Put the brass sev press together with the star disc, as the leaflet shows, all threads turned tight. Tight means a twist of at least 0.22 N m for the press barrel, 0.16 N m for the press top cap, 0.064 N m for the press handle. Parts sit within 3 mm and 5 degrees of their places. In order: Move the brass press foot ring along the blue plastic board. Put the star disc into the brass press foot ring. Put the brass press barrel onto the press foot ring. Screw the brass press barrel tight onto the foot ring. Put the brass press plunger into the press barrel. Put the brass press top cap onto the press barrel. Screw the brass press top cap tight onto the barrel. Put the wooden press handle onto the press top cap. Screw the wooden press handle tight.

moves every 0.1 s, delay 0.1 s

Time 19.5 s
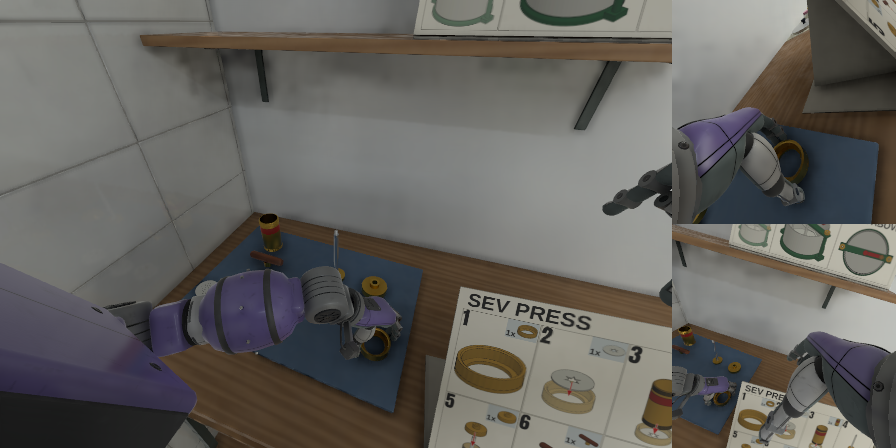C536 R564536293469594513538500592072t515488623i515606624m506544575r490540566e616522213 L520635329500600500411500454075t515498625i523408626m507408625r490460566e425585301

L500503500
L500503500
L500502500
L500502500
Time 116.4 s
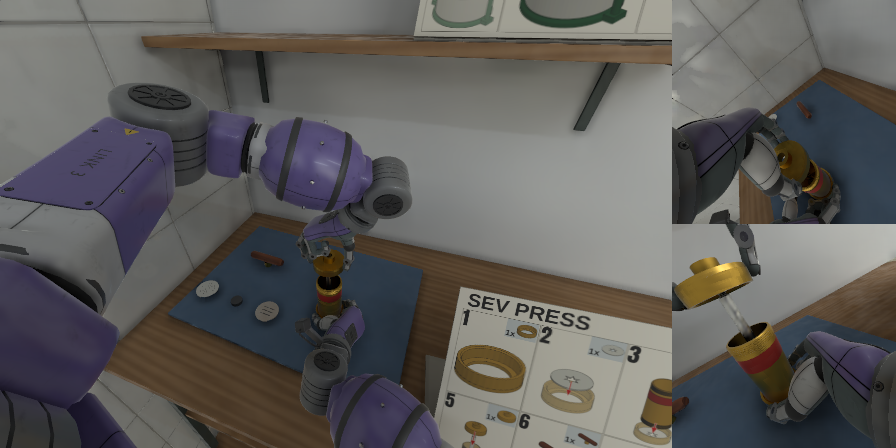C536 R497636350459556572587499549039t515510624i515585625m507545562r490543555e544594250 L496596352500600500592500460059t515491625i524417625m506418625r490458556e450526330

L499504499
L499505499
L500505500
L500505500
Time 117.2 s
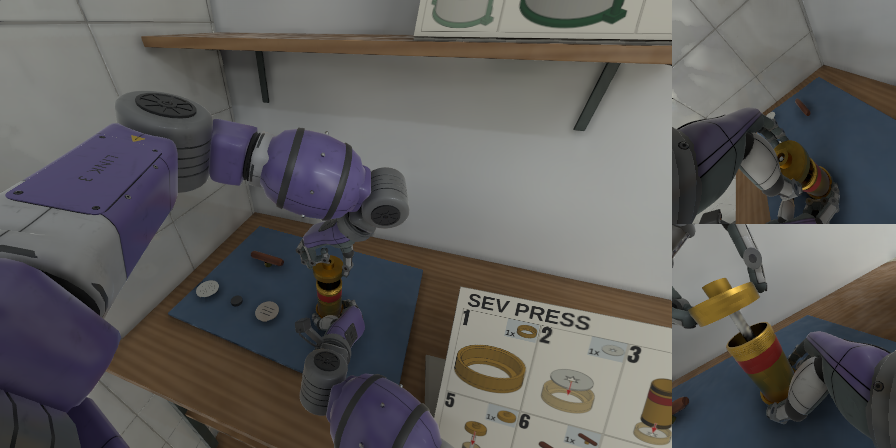C536 R497636350459556572587499549039t515510624i515585625m507545562r490543555e544594250 L496601351500600500592500460059t515491625i524417625m506418625r490458556e450528330

L501505500
L501505500
L500505500
L499505500t500479497r500499500
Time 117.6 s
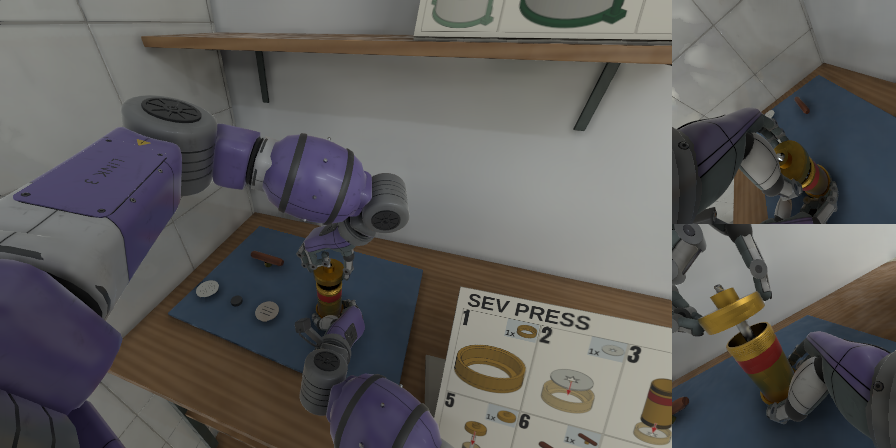C536 R497636350459556572587499549039t515510624i515585625m507545562r490543555e544594250 L496604351500600500592500461059t515491625i524417625m506418625r490458556e451530330

L500505500
L500505500
L500505500
L500505500
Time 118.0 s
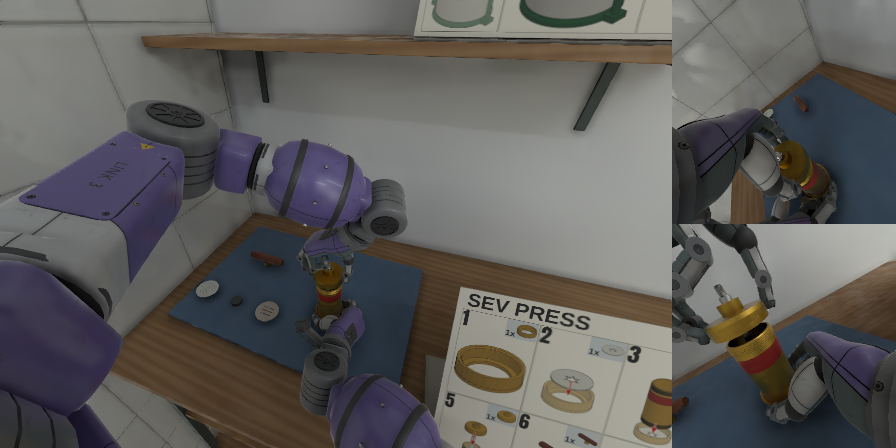C536 R497636350459556572587499549039t515510624i515585625m507545562r490543555e544594250 L496606351500600500592500461059t515491624i524417625m506418625r490457556e451531330

L500505500
L500506500
L500505500
L500504500
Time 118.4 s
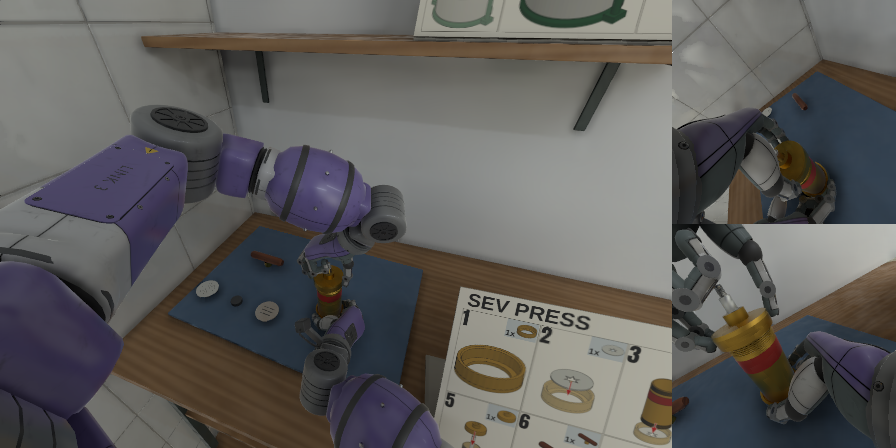C536 R497636350459556572587499549039t515510624i515585625m507545562r490543555e544594250 L496608351500600500592500461059t514491624i524417625m506418625r490457556e451532330

L500503500
hold
hold
hold
L500500500500501500500
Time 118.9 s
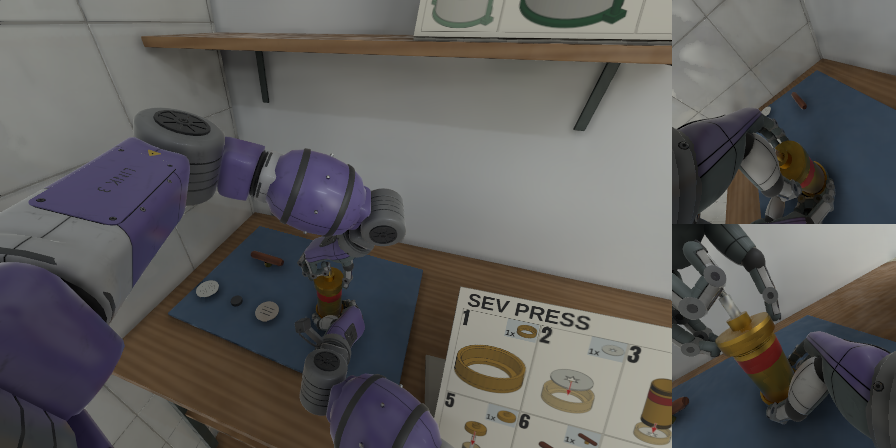C536 R497636350459556572587499549039t515510624i515585625m507545562r490543555e544594250 L496609351500600500592500461059t515491624i524417625m506418625r490457556e452533330

L500500500500503500500
L500500500500505500500
L500500500500508500500
L500501500500520500500
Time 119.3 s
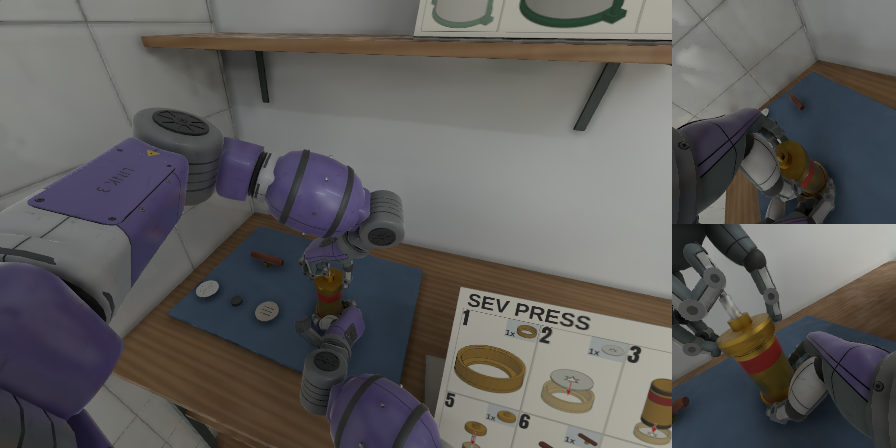C536 R497635350459556572587499549039t515510624i515585625m507545562r490543555e544594250 L496610351500600500590500456059t515491624i524417625m506418625r490457556e451533330

L500502500500536500500
L500501500500548500500
L499501500500552500500
L499501500500552500500
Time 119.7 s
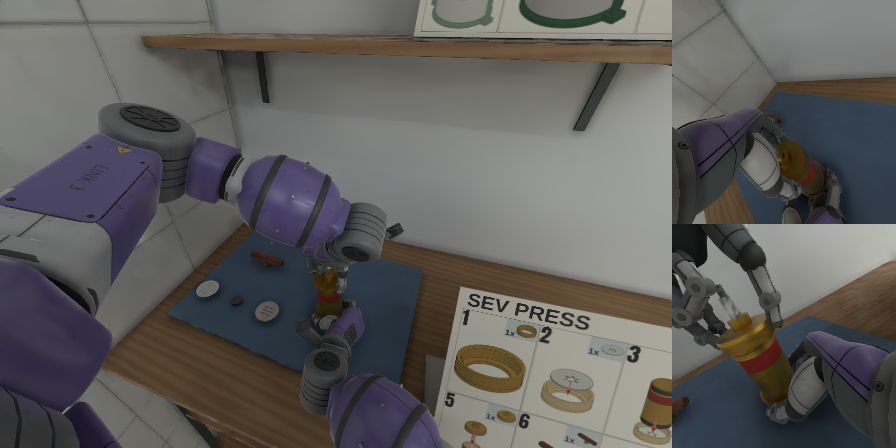C536 R497636350459556572587499549039t515510624i515585625m507545562r490543555e544594250 L496610352500600500546500411059t515491624i524417625m506418625r490457556e439531328

L500500500500553500500
L499500500499552500500
L499501499499553499500
L499501499500552499500
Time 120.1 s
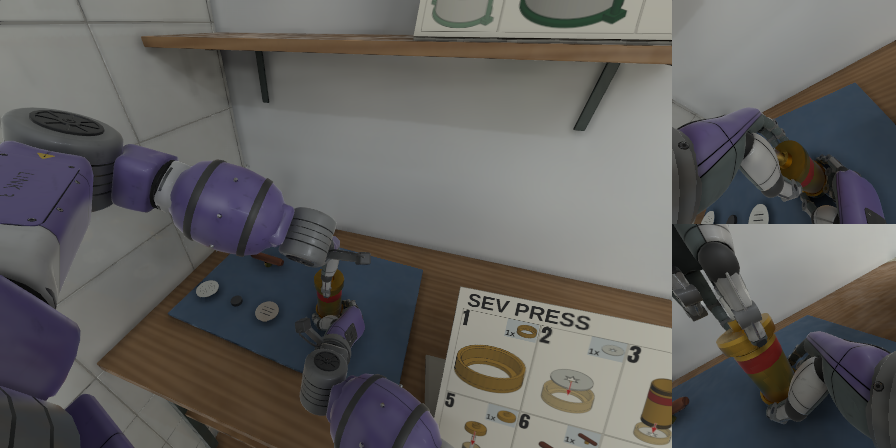C536 R497636350459556572587500549039t515510624i515585625m507545562r490543555e544594250 L496610352499600499472499404059t515491624i524417625m506418625r490457556e420531321

L499501499500553500500
L499501499499552499500
L500501500495544496500
L499501504490531495500
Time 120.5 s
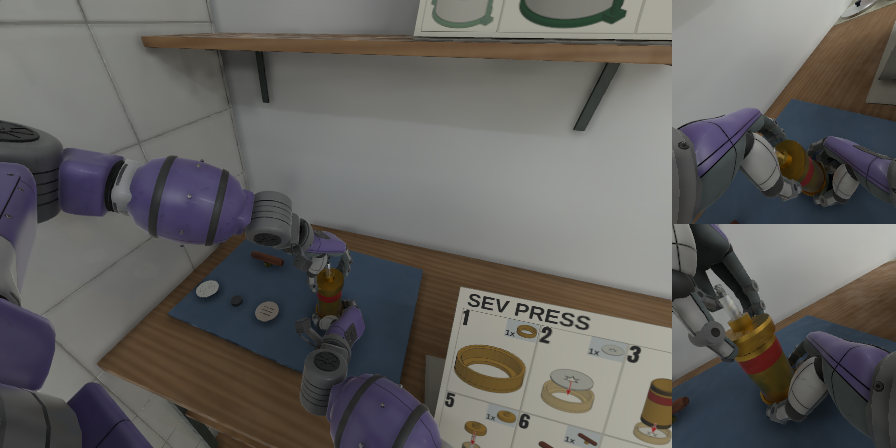C536 R497636350459556572587499549040t515510624i515585625m507545562r490543555e544594250 L496610351501600497415499447058t514490624i524417625m506417625r490457556e412530316

L500500498484528497500t502480498i500511499
L501499493488542498500
L500501495501562498500
R501501501 L499503500513579495500
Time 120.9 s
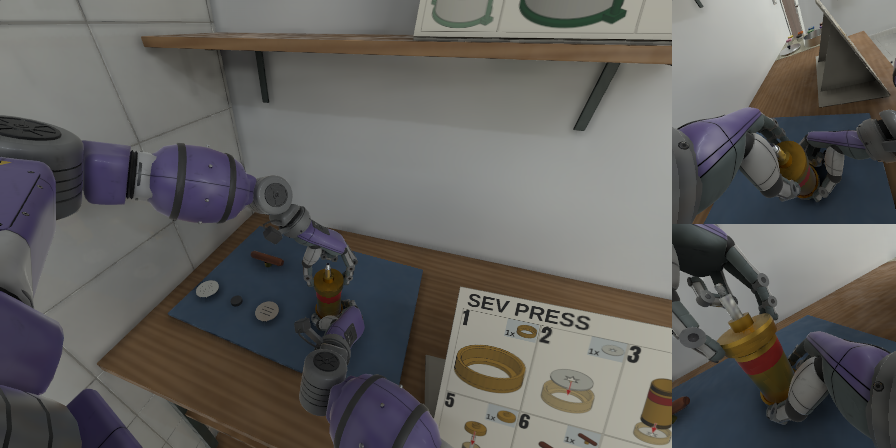C536 R497635349459556572587499549040t515510624i515584626m507545562r490543555e545594250 L496610350498599488400498504058t513491624i524417625m506417625r490457556e419533320

L499503502512575493500t505480498
L500502501505562496500
L500502501501555499500
L500502501500554501500
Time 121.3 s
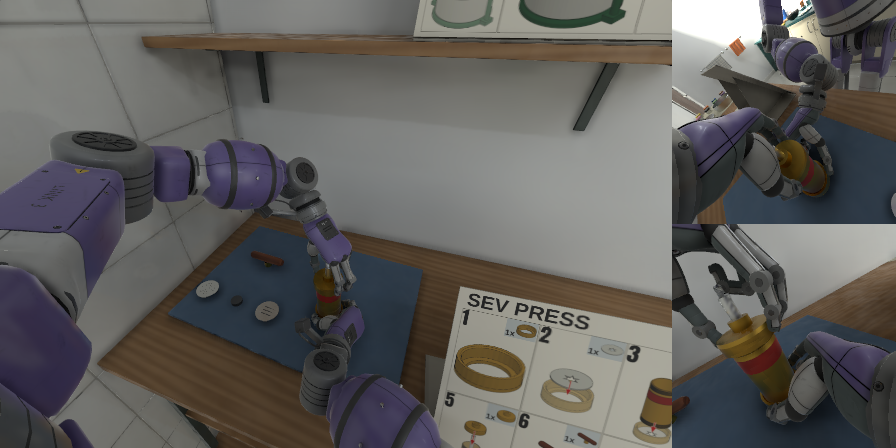C536 R497636350459556572587500549040t515510624i515584626m507545562r490543555e544594250 L496610351501600501446500584058t516491624i525417625m506417625r490457556e436538327

L499501501500553501500
L499501501500553501500
L499501501500553501500
L500501501501548501500
